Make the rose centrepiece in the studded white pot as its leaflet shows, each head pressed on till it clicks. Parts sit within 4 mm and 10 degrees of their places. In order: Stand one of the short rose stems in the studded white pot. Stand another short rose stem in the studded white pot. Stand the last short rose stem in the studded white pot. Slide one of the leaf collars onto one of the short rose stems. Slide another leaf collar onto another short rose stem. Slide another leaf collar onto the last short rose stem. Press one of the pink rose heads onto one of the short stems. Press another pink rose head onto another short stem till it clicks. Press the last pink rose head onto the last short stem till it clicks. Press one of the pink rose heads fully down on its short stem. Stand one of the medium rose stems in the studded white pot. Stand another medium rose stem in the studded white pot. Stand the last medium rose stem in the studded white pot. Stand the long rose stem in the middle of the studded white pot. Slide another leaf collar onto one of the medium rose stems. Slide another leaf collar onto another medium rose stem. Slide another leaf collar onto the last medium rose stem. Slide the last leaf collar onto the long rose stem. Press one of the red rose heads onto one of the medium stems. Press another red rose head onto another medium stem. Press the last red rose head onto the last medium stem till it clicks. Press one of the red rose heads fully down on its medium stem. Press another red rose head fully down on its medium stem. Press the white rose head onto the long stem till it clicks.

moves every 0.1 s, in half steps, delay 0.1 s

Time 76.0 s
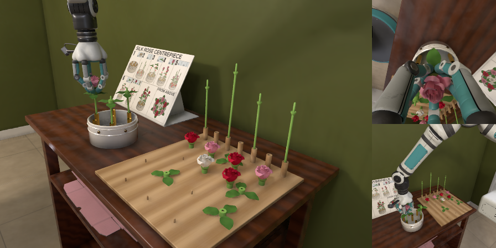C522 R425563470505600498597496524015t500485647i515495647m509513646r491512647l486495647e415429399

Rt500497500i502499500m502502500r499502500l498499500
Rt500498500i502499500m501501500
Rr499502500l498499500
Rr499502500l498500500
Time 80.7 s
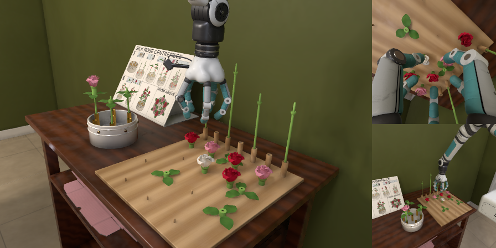C522 R515565419498600504592501539066t500459647i539487647m524533647r476533647l461487647e463425372

R602532437500494500500
R601536439501496498500
R598542442501496498500
R585548447503496499500
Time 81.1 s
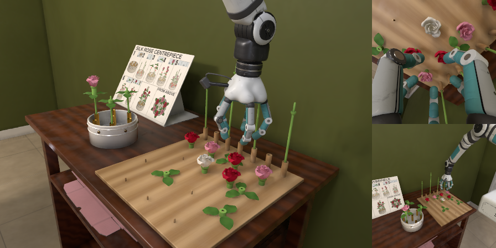C522 R538573405497600504590501543066t500459647i539487647m524533647r476533647l461487647e476437365

R570550455503496499500
R544546472
R522536486
R506518496
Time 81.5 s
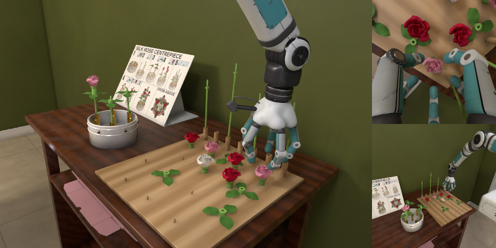C522 R552585397496600505589501545066t500459647i539487647m524533647r476533647l461487647e485455359

hold
R498498499
hold
hold
hold
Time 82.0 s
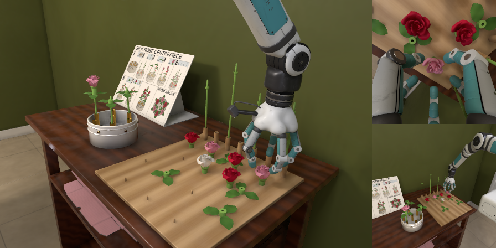C522 R552586397497600505589500545066t500459647i539487647m524533647r476533647l461487647e485456359

hold
R497496501
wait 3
R498516499t500503500i497501500m498497500r503497500l504501500
R498536499500498500500t500507500i494502500m496494500r505494500l507502500
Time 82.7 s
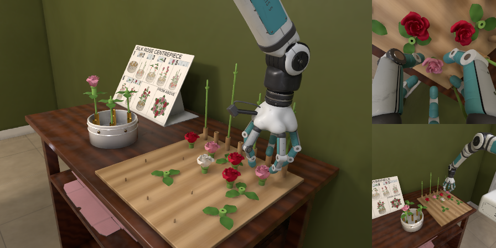C522 R552586397497600505590500545066t500459647i539487647m524533647r476533647l461487647e485455360

R498548499t500510500i491503500m494492500r506492500l510503500
R498550499t500511500i489504500m493491500r507491500l511504500
R498546499t500511500i489504500m493491500r507490500l511504500
R498534499t500511500i489504500m493490500r507490500l511504500
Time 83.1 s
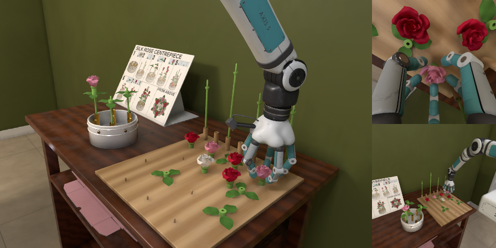C522 R552596397497600505589501545047t500469647i531490647m519526647r482526647l470490647e486464360

R498518499t500511500i489504500m493490500r507490500l511504500
Rt500511500i488504500m493490500r507490500l512504500
Rt500505500i494502499m496495499r504494499l506502499
Rt500505500i494502499m496495499r503495499l506502499
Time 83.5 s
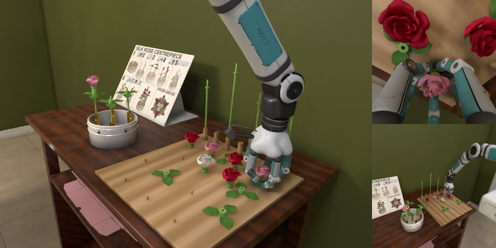C522 R552601397497600505589500545017t500484647i516495647m510514647r491513648l484495648e486469360

Rt500506497i491503495m494492495r506491494l509503495
Rt500517489i476507484m485479483r516478482l525508483
Rt500526480i465511470m478470469r523469468l535511469
Rt500524482i467510472m479471471r522471470l533510471
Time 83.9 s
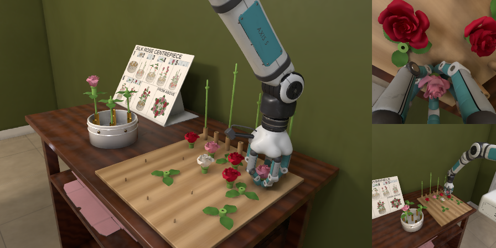C522 R552601398497600505589500545010t500488646i513496646m508511646r492510646l488497646e486469360

Ri467511471m479471470r522471469l533510471
Rt500525481i465511468m478469467r522469466l534510469
R499496497t500526480i464512466m477469465r523468465l535511467
R499484497
R498470499
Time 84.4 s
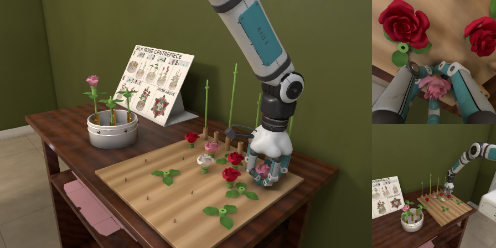C522 R552600397497600505589500545009t500489645i512496645m508511646r493510646l489497645e486469360

R491454505
R481440513
R457430531498498499500
R433424548498496499500
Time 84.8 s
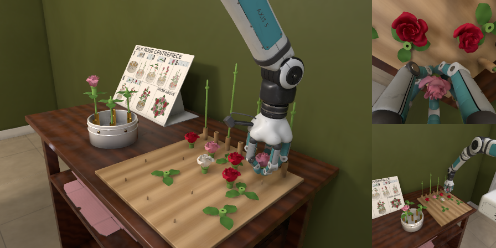C522 R550591399497600506589500545009t500489645i512496645m508511646r493510646l489497645e485459361

R416430562498496499500
R405440570498494499500
R401450575
R400454577499496502500
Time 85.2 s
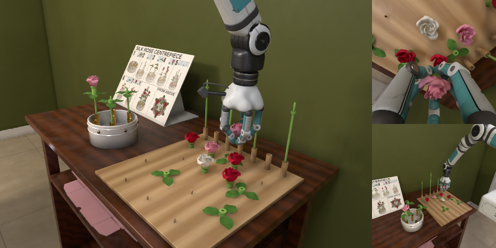C522 R533576412499600504587499549009t500489645i512496645m508511646r493510646l489497645e475440368

R398460576499494502500i464512466m476468465r523468464l536510467
R398462576498494499500
R398462576498494499500
R398462576499494502500
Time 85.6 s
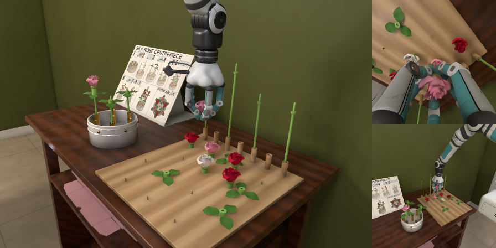C522 R510567430499600503586499552009t500489645i512497645m508511646r493510646l489497645e462430377

R398462576499494502500
R399464574500494500500
R398462576500496500500
R398464576497496501500
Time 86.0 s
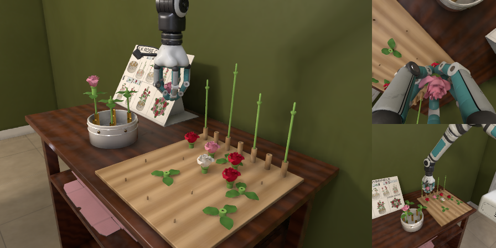C522 R485559449500600502583499556009t500489645i512497645m508511646r493510646l489497645e445424386

R398468576498494499500
R398474576500494500500
R404484572500494500500
R416498562
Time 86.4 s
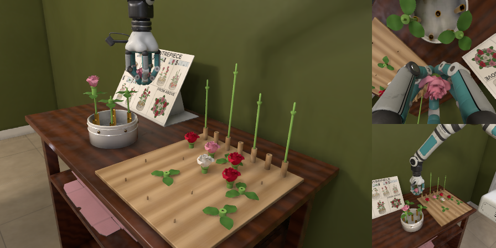C522 R465553465500600500581500559009t500489645i512497645m508511646r493510646l489497645e435425391

R441516541499498502500
R468524520
R489518506502498501500
R498504499i464512465m477468464l535511468
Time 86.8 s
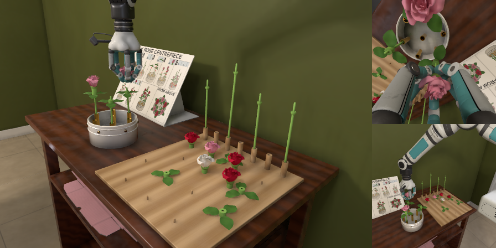C522 R451556475500600499580501561009t500489645i512497645m507511646r493510646l489497645e429432397

hold
hold
R499498497r524468464
Ri463512465l535511467
R500504496
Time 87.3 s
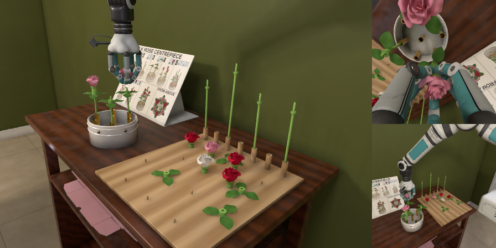C522 R451557475500600500579500561009t500489645i512497645m508511646r493510646l489497645e429431397

R503514495
R503520495
R501520498
R503516499
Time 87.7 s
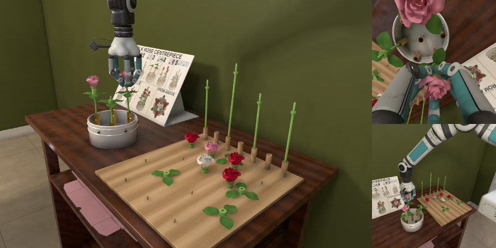C522 R451560475500600500579500561009t500489645i512497645m508511646r493510646l489497645e429433398

R505514498
R505512498
R504510497
R500514496
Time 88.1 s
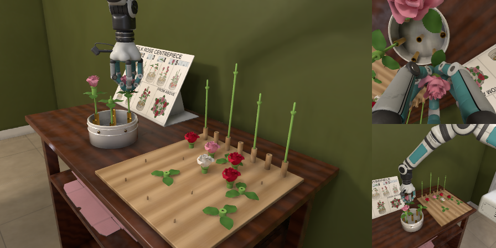C522 R452563476500600500579500561009t500489645i512497645m508511645r493510646l489497645e430436399

R498518495
R498512495497500501500
R499498493490500502500t500527478r524467462l537511464
R498494495489500504500
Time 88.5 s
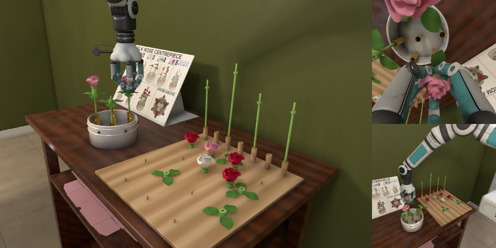C522 R452563476500600499579500561009t500488645i512497645m508510645r493510646l489497645e430438400

R498494495
Rt500525481i465510469m478470468r522470467l534511469
Rt500527478i463511464m477468463r524467462l537512464
hold
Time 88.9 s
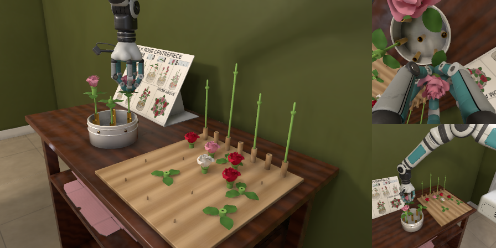C522 R452563476499600496579503561009t500488645i512497645m507511645r493510646l489497645e430438400

hold
R498498495t500523483i468510472m480472472r522472470l532511472
R496500494497502501500t500518488i474508481m484477480r518477479l526509480
R496502494t500512492i481505487m489483487r513483486l519506487
Rt500507496i488503493m493489493r509489492l512504493
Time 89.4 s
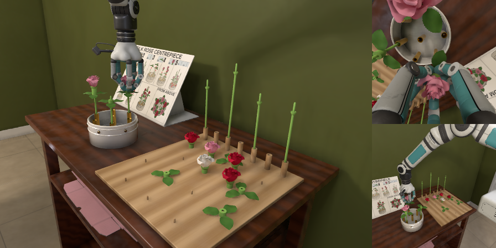C522 R452563476499600496580503560009t500488645i512497645m508511645r493510646l489497645e430438400

Rt500505497i491502495m495492495r507492494l508503495
Rt500504498i493502496m496494496r505495496l506503496
R499498497500500500500t500503498i495501497m497496497r504496497l505503497
hold
Rm497495498
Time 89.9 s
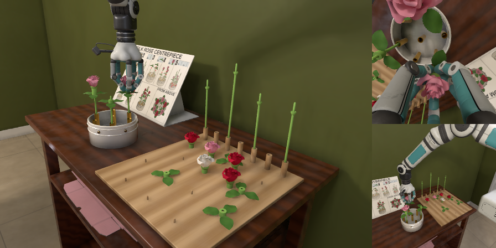C522 R452563476499600496580503560012t500486646i513496646m508511646r492511646l488496646e430438400

hold
Rt500503499i495501498m497496498r504496498l504502498
Rt500501499i498500499m499498499r502498499l502501499
Rt500500499i501500500m500500499r500500499l500500499
Rt500499500m500501500r500501500l499500500
Ri501500500m501501500r499501500
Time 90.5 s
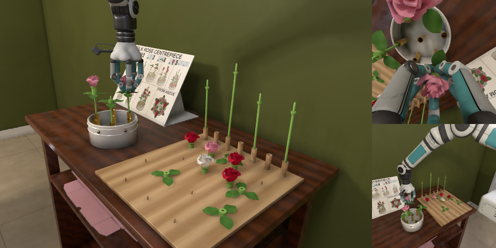C522 R452563475499600496580503560014t500485646i515496646m509512646r492511646l487496646e430438400

Rt500499500m501501500l499500500
Rr499501500
hold
hold
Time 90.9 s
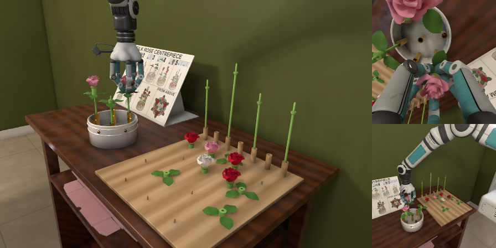C522 R452563475499600496580503560017t500484646i515496646m510513646r491513646l486496646e430438400

hold
hold
R502496496
R502496496497500501500
hold
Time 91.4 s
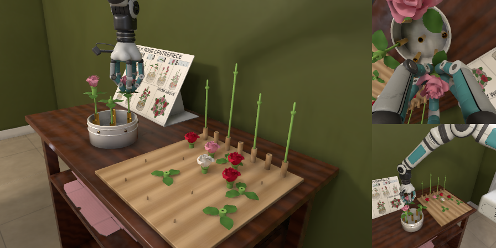C522 R452563475499600496580503560017t500484646i515496646m510513646r491513646l486496646e430438400

hold
hold
R498498495t500499500l499500500
R499498493t500496500i504498500m502503500r497504500l495498500
R498496495504500500500t500492500i508497500m505507500r495507500l491497500
